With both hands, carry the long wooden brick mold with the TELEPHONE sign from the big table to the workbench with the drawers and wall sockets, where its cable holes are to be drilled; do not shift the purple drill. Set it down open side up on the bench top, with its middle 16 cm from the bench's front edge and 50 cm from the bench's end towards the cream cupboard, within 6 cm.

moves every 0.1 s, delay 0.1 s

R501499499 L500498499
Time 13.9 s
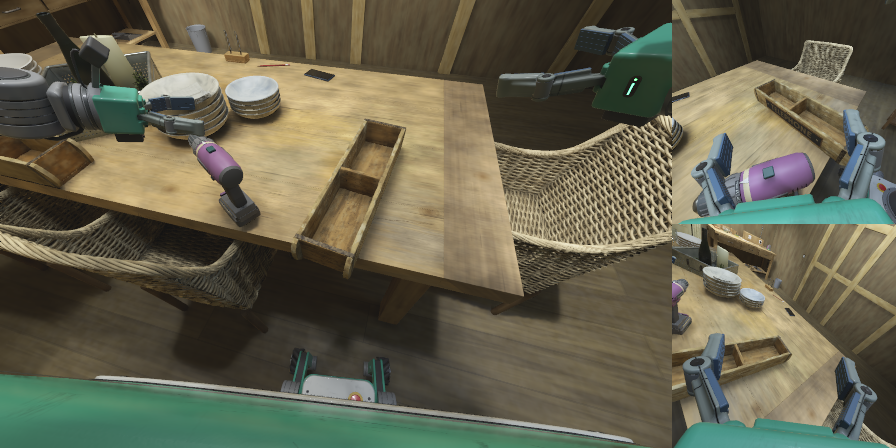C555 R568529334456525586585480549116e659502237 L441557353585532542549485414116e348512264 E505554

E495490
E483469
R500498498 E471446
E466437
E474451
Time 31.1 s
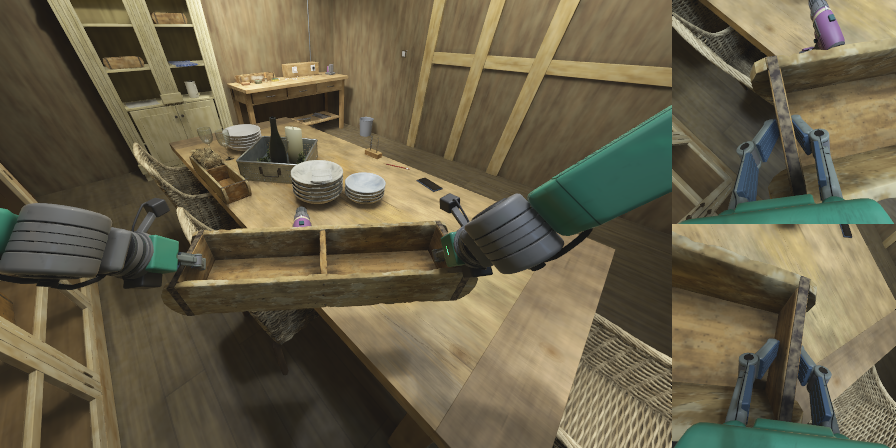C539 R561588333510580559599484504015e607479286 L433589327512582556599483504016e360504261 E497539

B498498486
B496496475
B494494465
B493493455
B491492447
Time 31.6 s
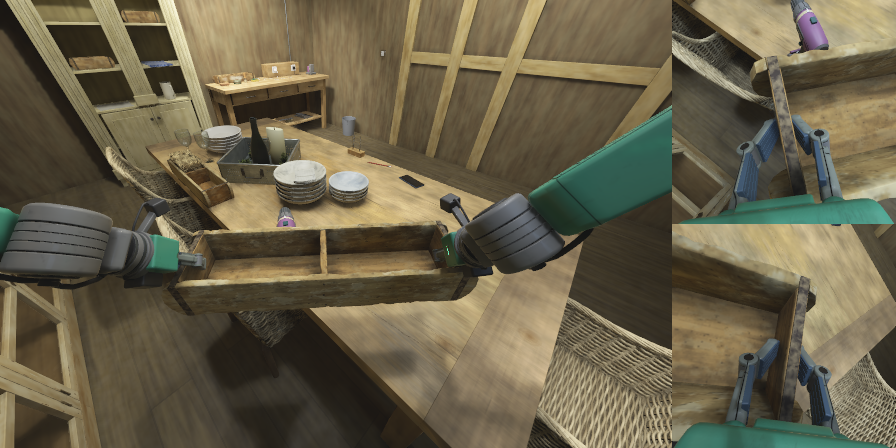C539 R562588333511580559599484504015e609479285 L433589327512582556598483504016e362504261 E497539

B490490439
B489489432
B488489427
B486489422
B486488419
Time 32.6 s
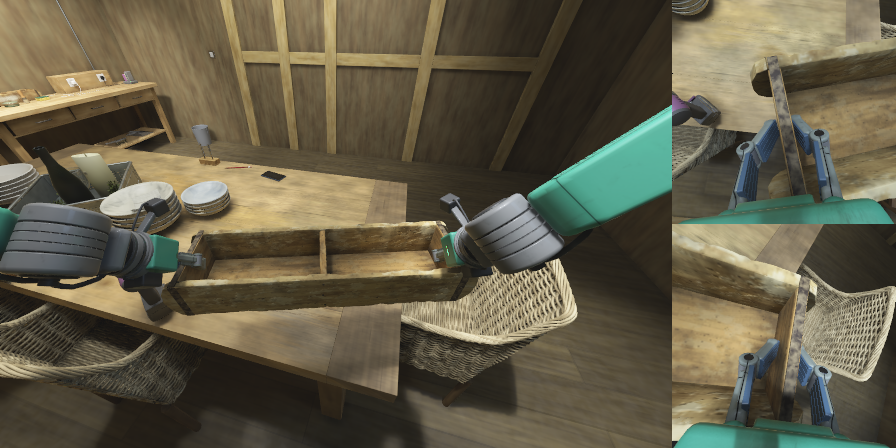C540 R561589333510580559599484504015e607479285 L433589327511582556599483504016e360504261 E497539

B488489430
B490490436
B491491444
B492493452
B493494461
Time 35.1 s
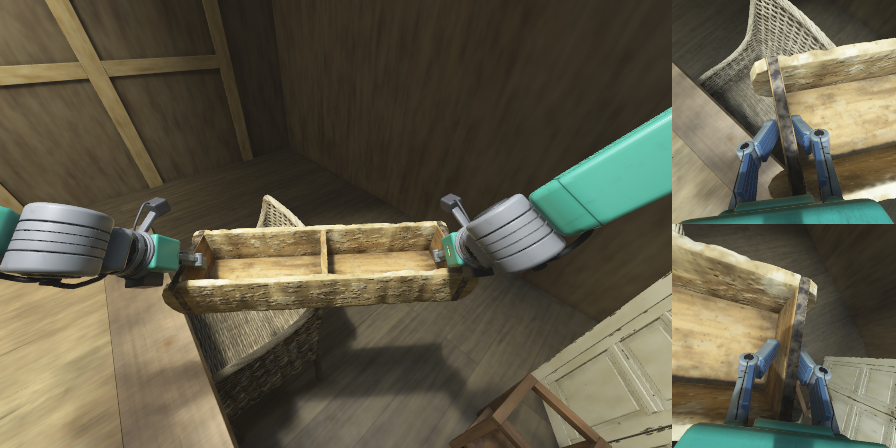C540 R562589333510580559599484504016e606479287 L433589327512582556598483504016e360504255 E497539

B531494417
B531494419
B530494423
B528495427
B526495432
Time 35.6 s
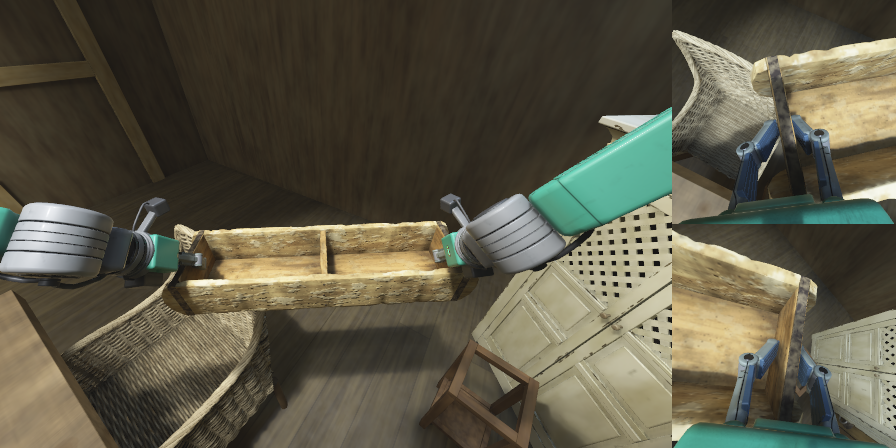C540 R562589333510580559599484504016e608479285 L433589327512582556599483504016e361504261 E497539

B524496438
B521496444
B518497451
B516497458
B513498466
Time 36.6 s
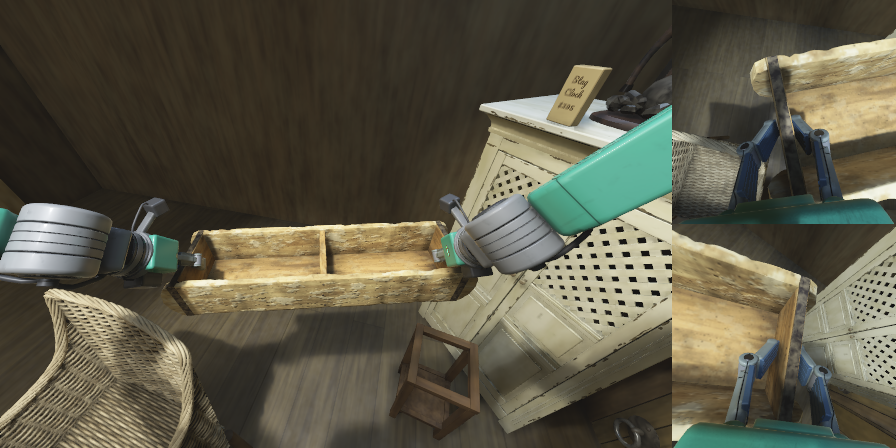C540 R561589333510580559599484504016e607479285 L433589327511582556599483504016e360504261 E497539

hold
hold
hold
hold
hold
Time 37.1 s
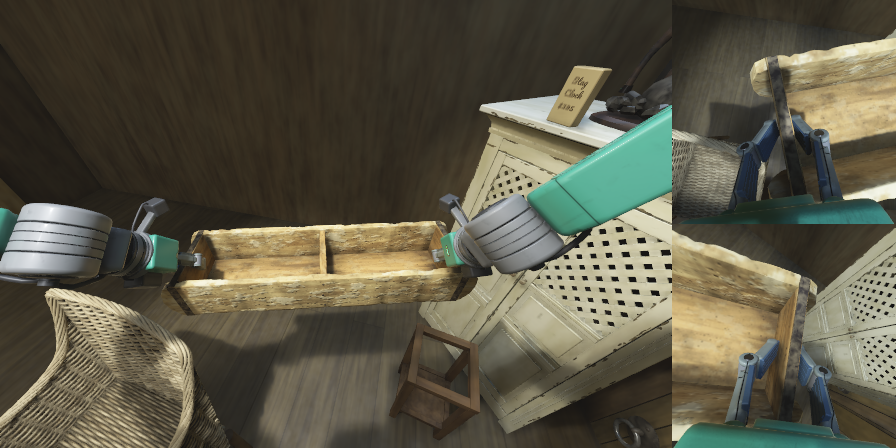C539 R561589333510580559599484504016e607479286 L433589327512582556599483504016e360504261 E497539

R501496497500500500500 L501495497500500500500
B504500502
B513500505
B524500510
B536500515
B546500520
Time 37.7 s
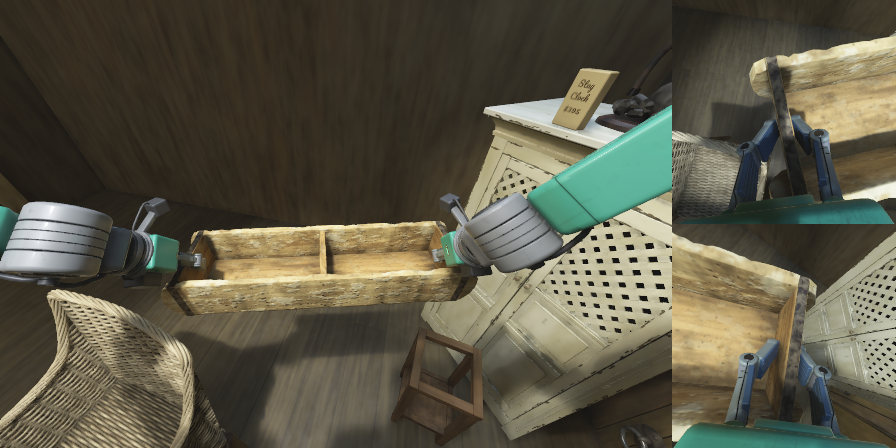C539 R561588334510580559599485503015e607479287 L432588327511582556599484503015e360504263 E497539

R500498500501498498500 B555500523
B561500526
R500496497 B565500528
R500495497500499499500 B567501529
R500496497 B567501529
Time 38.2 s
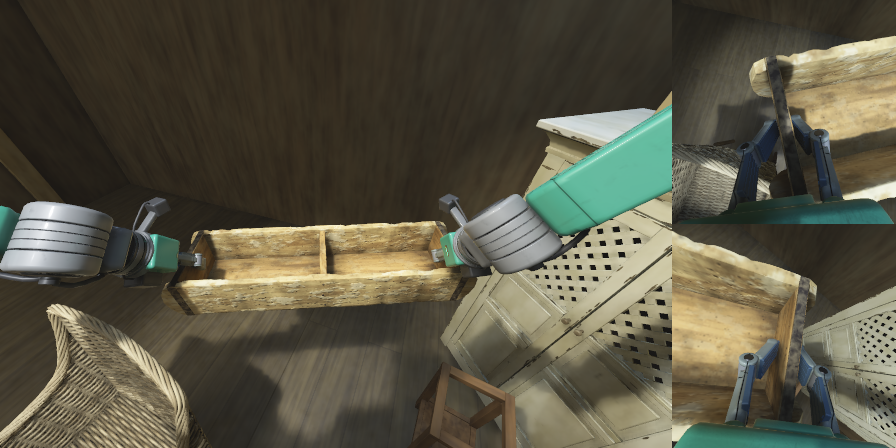C539 R561589333510580559599484504015e606479291 L432589327511582556599484503015e359504263 E497539

B565501528
B561500526
B555500523
R500495495 B547500520
B536500516
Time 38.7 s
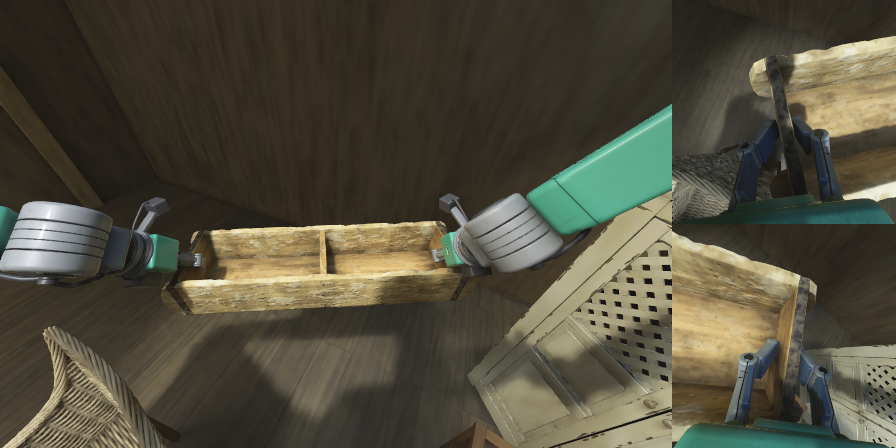C540 R561589333510580558599484504015e607479288 L433589326511582555599484503015e360503261 E497539

B525499511
L501494494502498499500 B514499506
B506500503
B504500503
L501495497501498498500 B508500506
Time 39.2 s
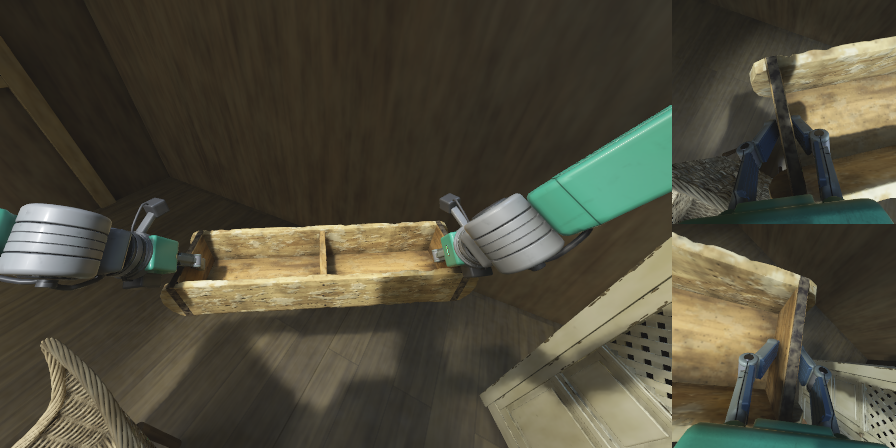C540 R561588333511580559599484504015e607479286 L433589326511582556599484504015e360504261 E497539

B515500511
B521500515
L500497502500499499500 B527500518
B532501522
B537501526
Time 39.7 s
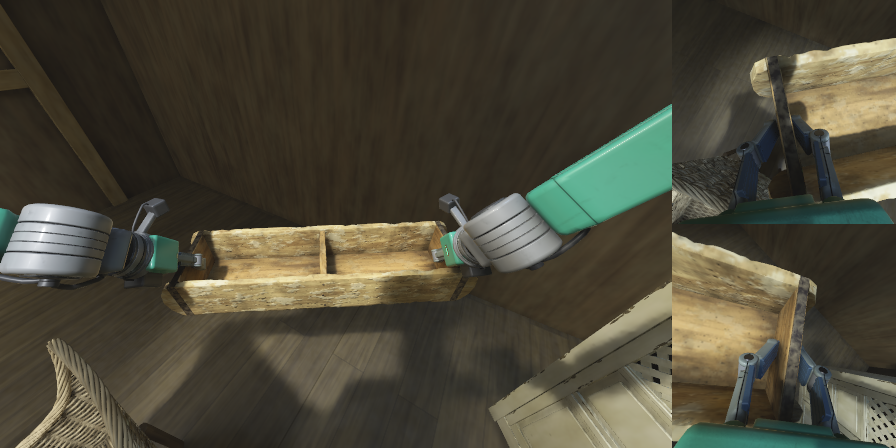C539 R561589333510580559599485504015e607479286 L432589327511582556599483504016e360504261 E497539

B541501529
B546501532
B550501535
B554501537
B557502540
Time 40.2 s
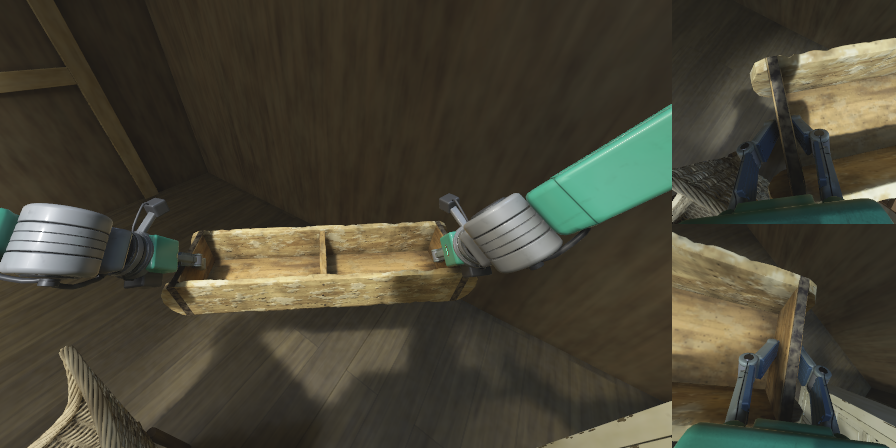C539 R561589333510580559599484504015e607479286 L432589327511582556599483504016e360504261 E497539

B561502543
B565502545
B567502547
B570503549
B572503550
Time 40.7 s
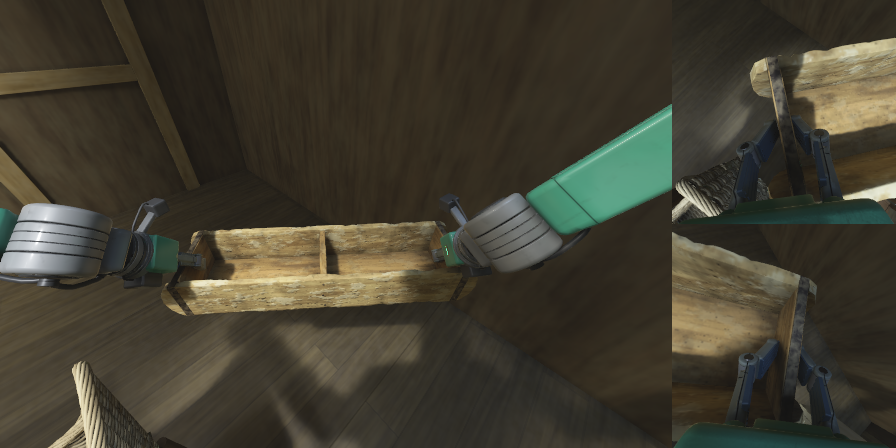C539 R561589333510580559599485504015e605479291 L432589327511582556599484504016e358504262 E497539

B574503551
B574503552
B575503553
B576503553
B577503554
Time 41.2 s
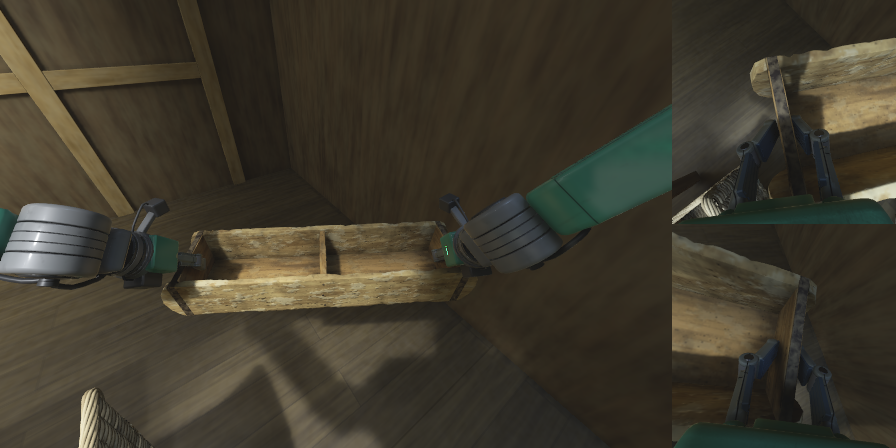C539 R561589333510580559599485504015e605479292 L432589327511582556599484504016e358504262 E497539

B577503554
B576503553
B574503552
R498495496500498499500 B573503551
B572503550
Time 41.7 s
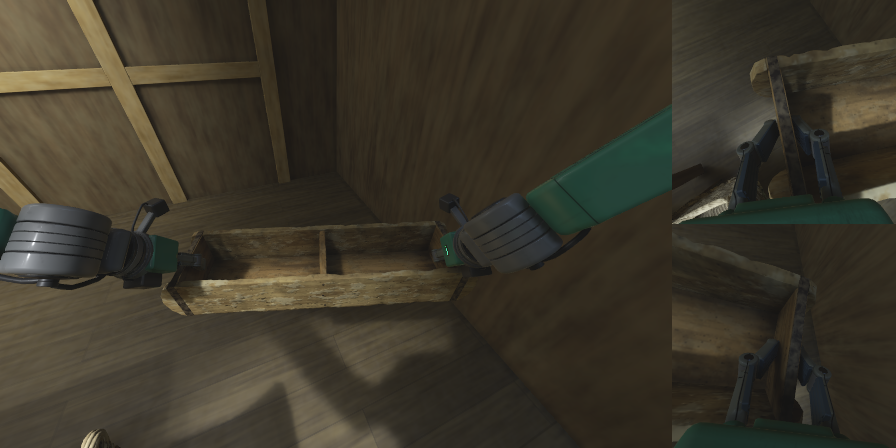C540 R561589333510581558599485504015e606479285 L432589326511582556599484504016e359504261 E497539

B570503549
L499496498500499499500 B567503547
R499496496 B564502545
B561502543
B557502540
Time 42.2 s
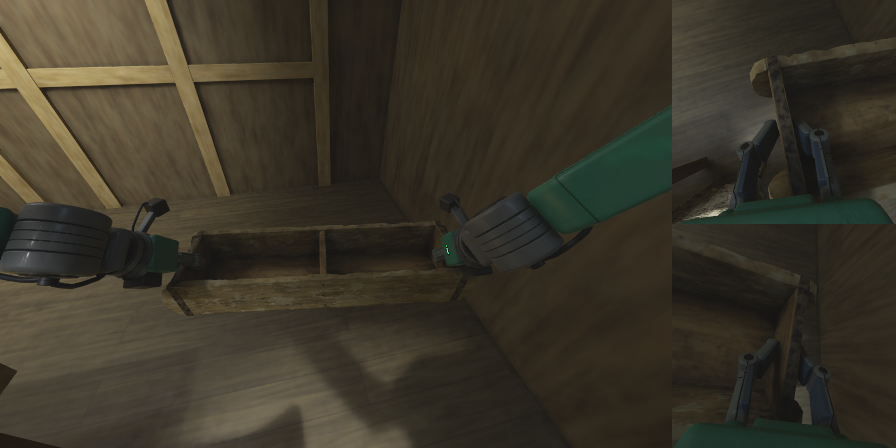C540 R561589333510581558599485504015e607479285 L433589326511582556599484504016e360504261 E497539

B554501537
B550501535
B545501532
B541501529
B536500525
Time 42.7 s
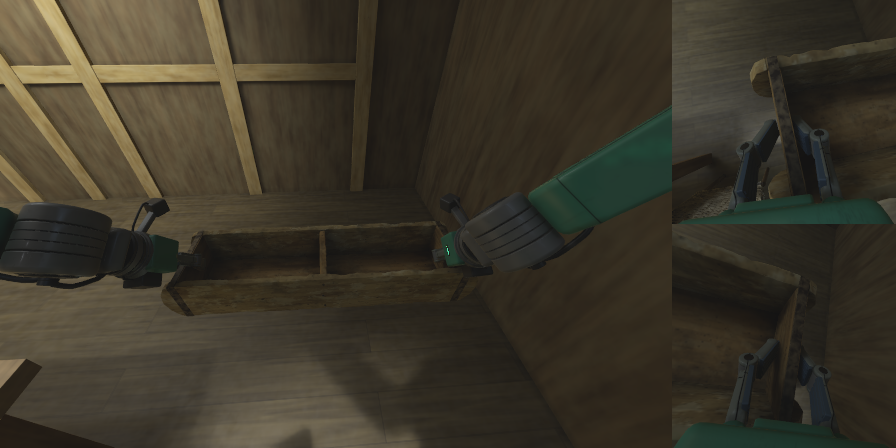C540 R561589333510581558599485504015e607479288 L433589326511582556599484504016e360504261 E497539

B531500522
B526501518
B521501515
B515500511
B510500507
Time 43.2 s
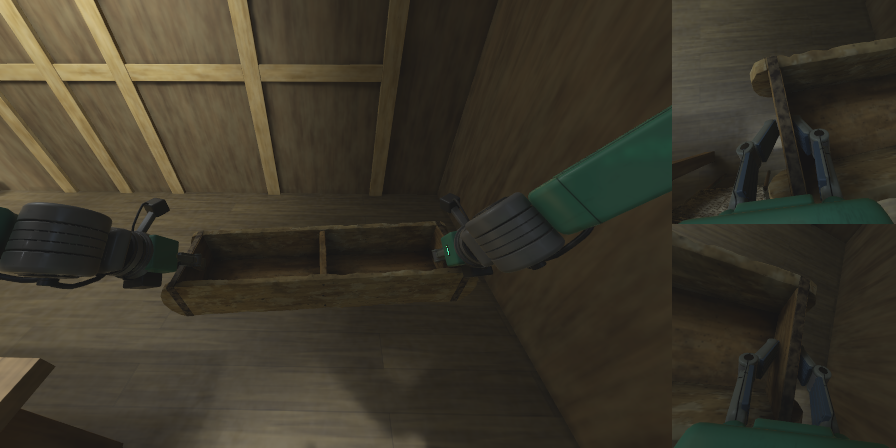C540 R561589333510581558599485504015e607479286 L433589326511582556599484504016e360504261 E497539

hold
B503500502
B506499505
B512500510
R501498500500499499500 B518500514
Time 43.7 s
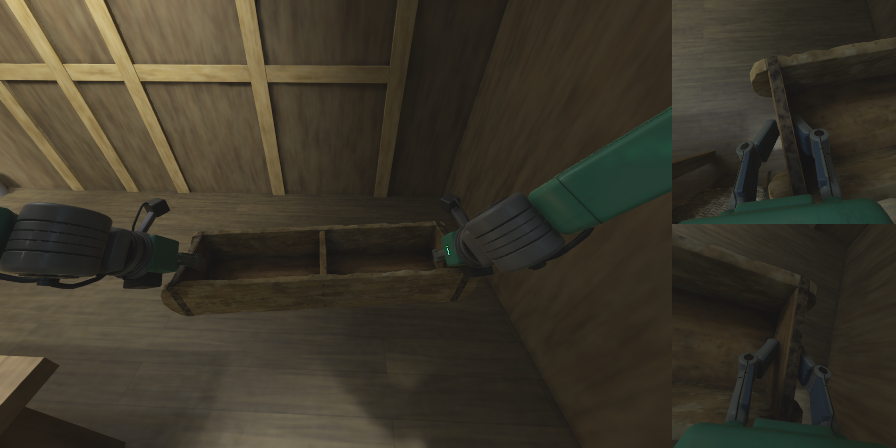C539 R561588333510581558599485504015e608479286 L433588327511582556599484504016e360504262 E497539

R500498501 B524500518
B530500522
R500496498501499499500 B535501526
B540501530
B545501534
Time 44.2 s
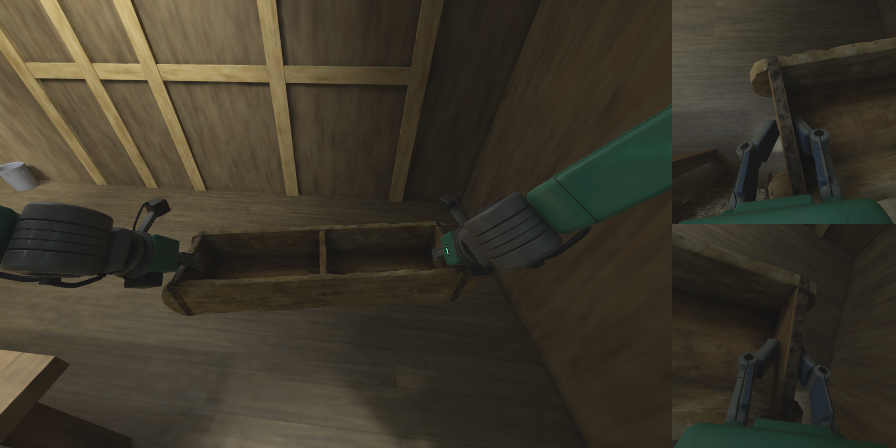C539 R561589333510581558599485504015e607479286 L432588327511582556599484504016e360504262 E497539

B550501538
B554501541
B558501544
B561502547
B564502549
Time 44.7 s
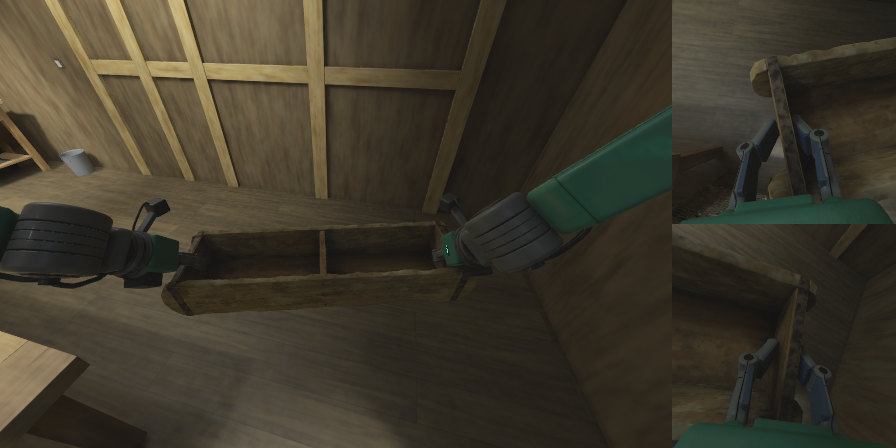C539 R561589333510581558599485504015e607479286 L432589327511582556599484504016e360504261 E497539

B568502551
B570503554
B572503556
B574503556
B576503557
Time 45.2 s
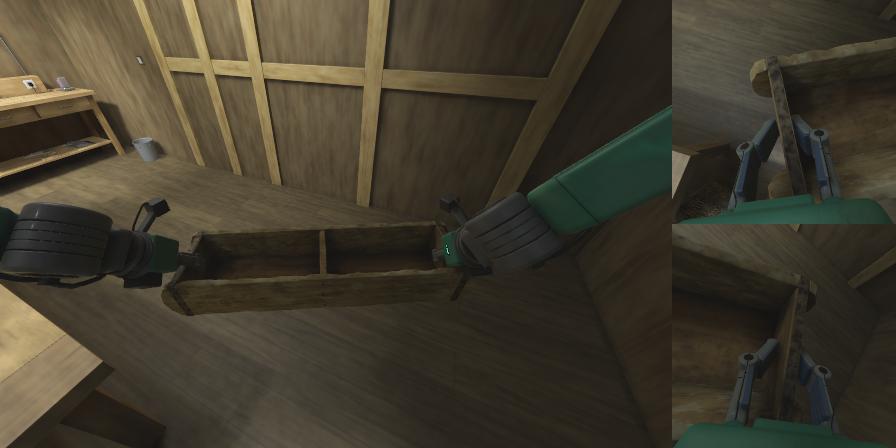C539 R561589333510581558599485504015e605479292 L432588327511582556599484504016e358504262 E497539

B576503558
B576503558
B576503558
B575503558
B574503557
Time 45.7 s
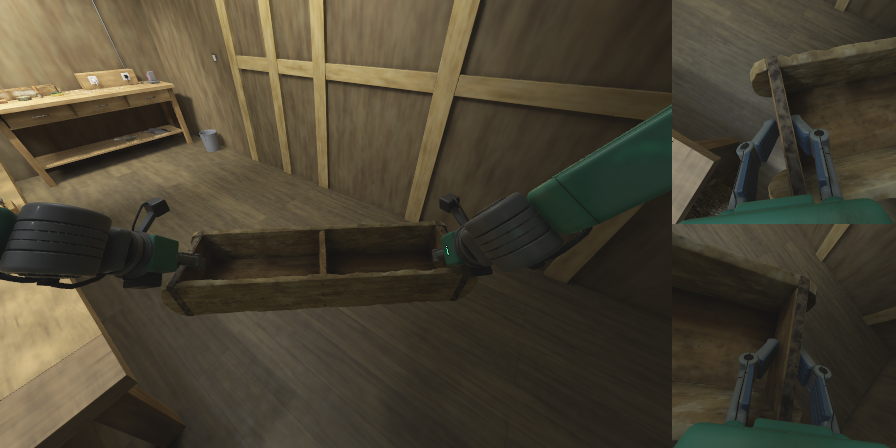C540 R561589333510581558599485504015e606479285 L432589326511582556599484504016e359504261 E497539

B573503556
B572503554
L498496497500499499500 B570502553
B567502551
B563502549
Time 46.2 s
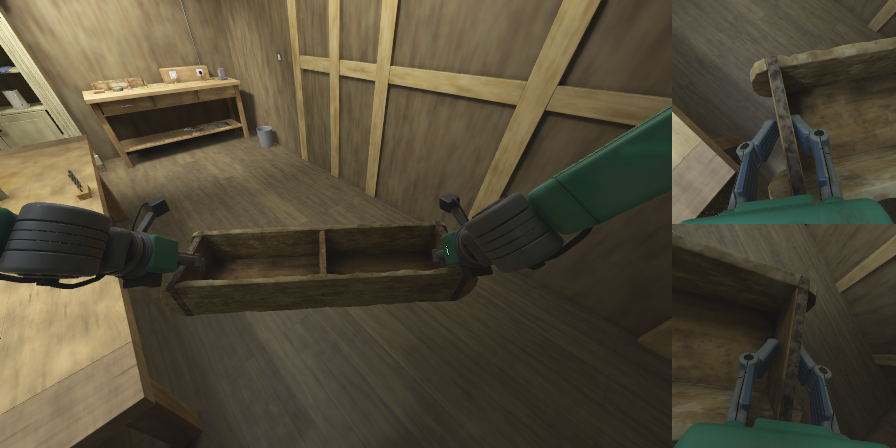C540 R561589333510581558599485504015e607479285 L432589326511583555599484504016e360503260 E497539

B560502546
B556502543
L499495497 B552501540
B547501536
B543501533
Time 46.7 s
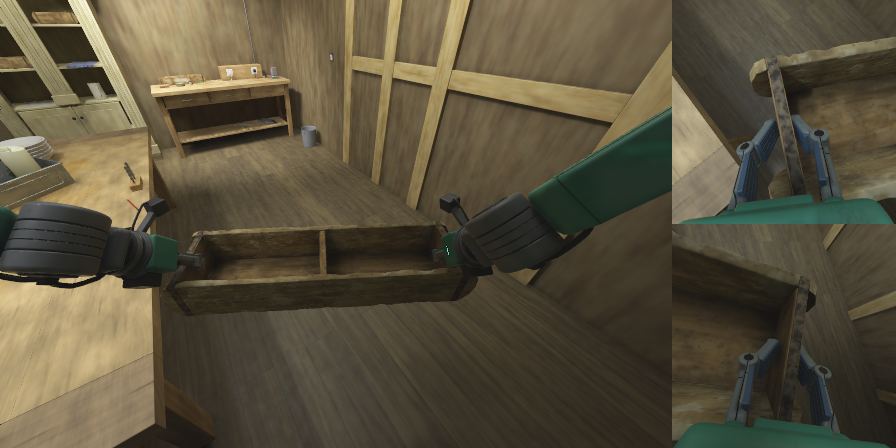C540 R561589333510581558599485504015e606479289 L433589326512583555599484504015e359503261 E497539

B538501529
B533500525
B528500521
B522500517
B516500513
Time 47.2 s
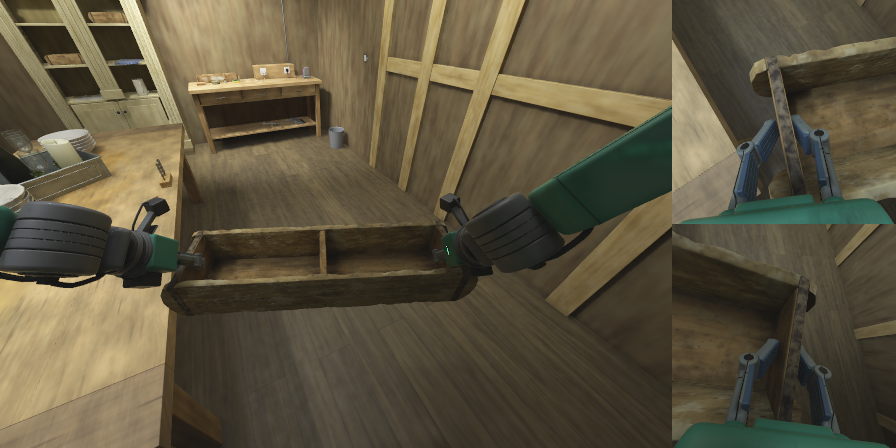C540 R561589333510581558599485504015e608479285 L433589326512583555599484504015e360503260 E497539

B511500508
L501495496501498500500
B503500501
B504500501
L501495498500499499500 B508500501
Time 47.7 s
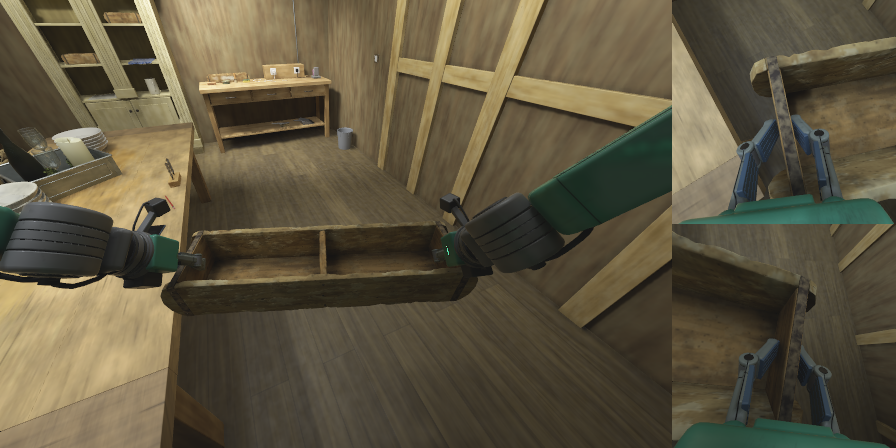C539 R561588333510580559599485504015e608479286 L433589327511582556599484504015e361503262 E497539

L501496500 B512500501
R501498500500499499500 B517500502
B521500503
B524500503
B528500503
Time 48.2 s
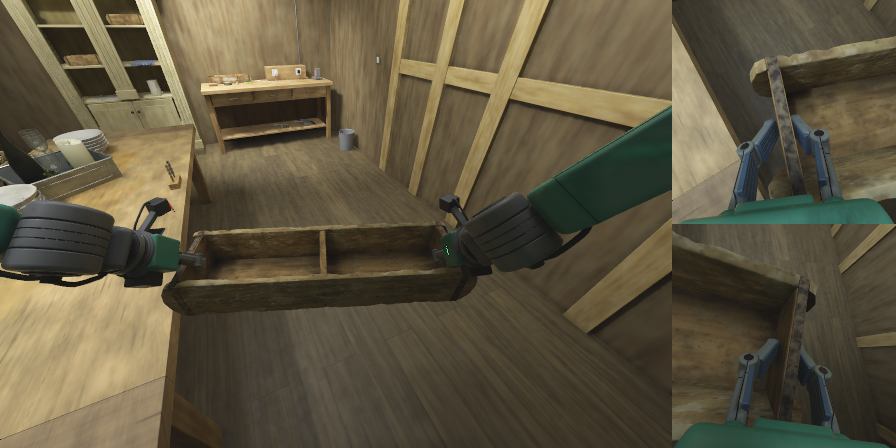C539 R561589333510581558599485504015e607479287 L433589327511583555599484504015e361503263 E497539

B532500504
B536500504
B539501505
B542501505
B545501505
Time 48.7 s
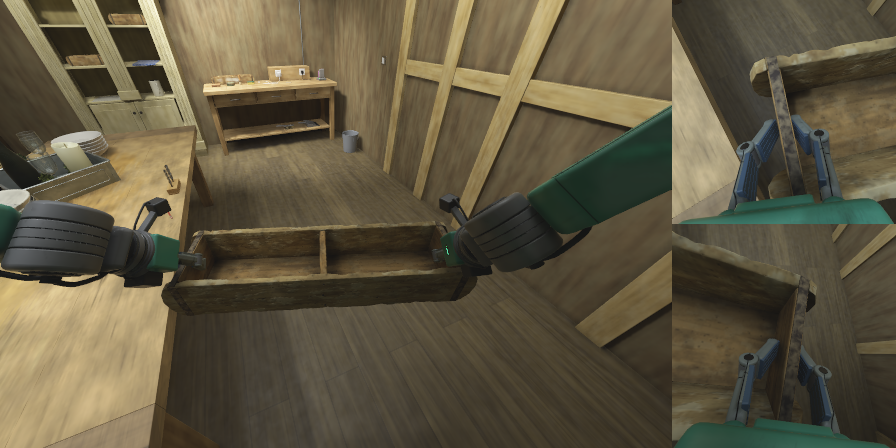C539 R561589333510581558599485504015e607479288 L433589327511583555599484504015e360503264 E497539

R500496497 B549500506
B552500507
B555500507
B558501507
B560501507
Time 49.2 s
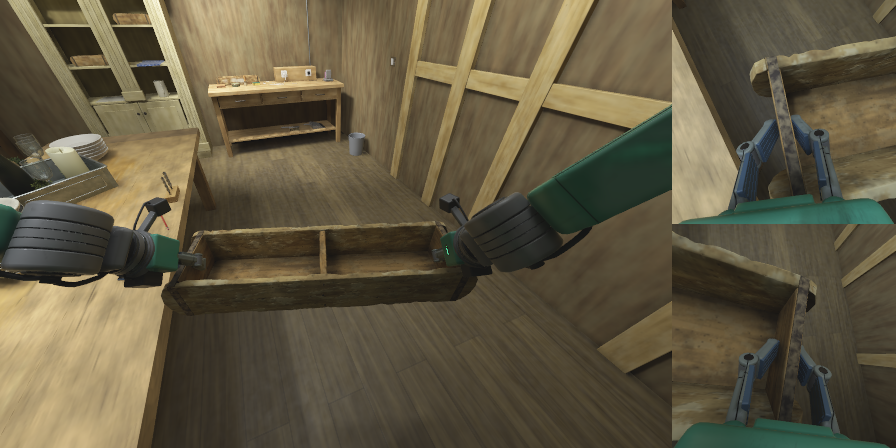C539 R561589333510581558599485504015e607479289 L433589327511583555599484504015e360503265 E497539

B562501507
B565501508
B567501508
B569500508
B571500509
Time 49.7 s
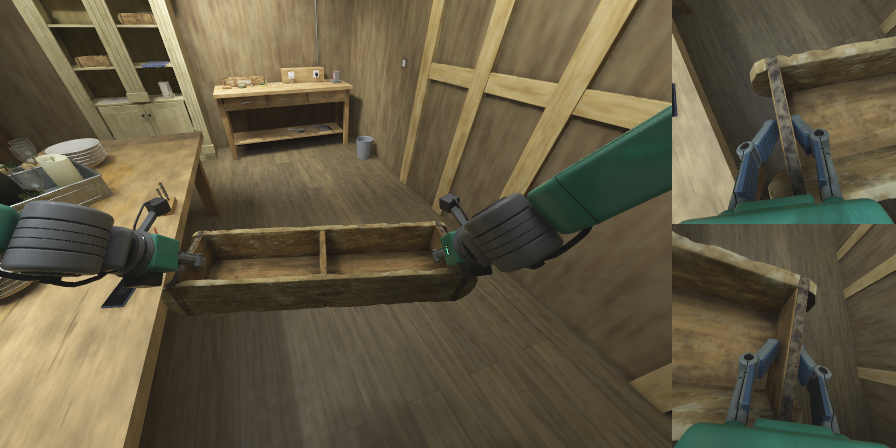C539 R561589333510581558599485504015e607479290 L433589327511583555599484504015e361503265 E497539

B573501509
B574501509
B576501509
B576501509
B577502509
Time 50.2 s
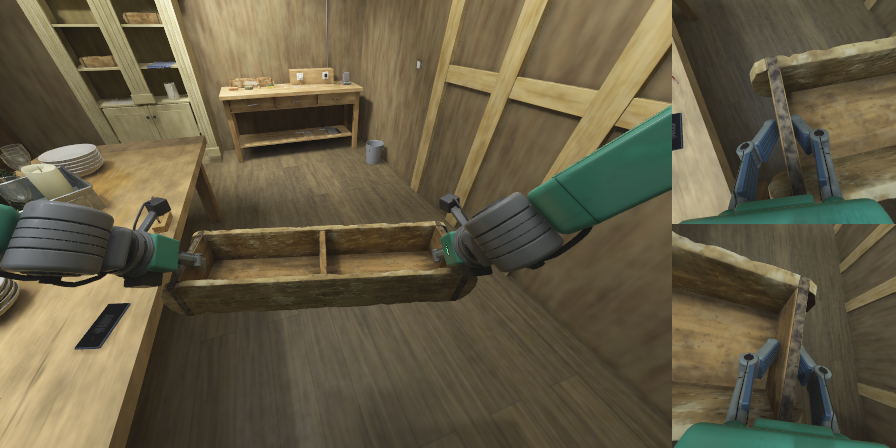C539 R561589333510581558599485504015e607479290 L433589327511583555599484504015e360503265 E497539

B578501510
B578501510
B579501510
B578501509
B578501509
